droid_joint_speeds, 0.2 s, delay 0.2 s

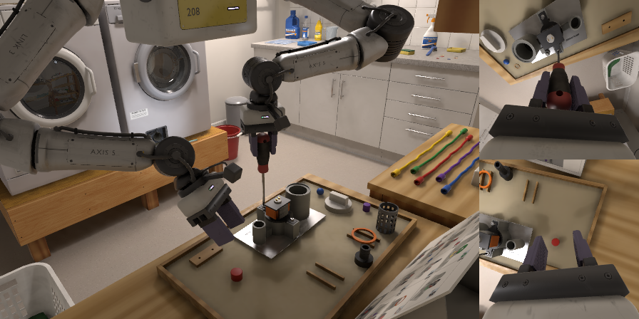R joints 6 56 -57 123 6 -49 -132, 348 -225 163, 55 25 -80, 42 -91 0, 46. L joints 67 11 -112 123 56 -82 -96, 248 -16 233, 0 0 -100, -57 -82 0, 33. Torso joints 747. Base. Camera 761 -579 570, -65 62 -43, 70 71 -4

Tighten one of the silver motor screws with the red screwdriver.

[0.00, 0.00, 0.00, 0.00, 0.00, 0.00, 0.00, 0.51, 0.21, -0.13, -0.20, -0.01, 0.09, 0.22, -1.28, 1.00, 0.002, 0.000, 0.000, 0.00]
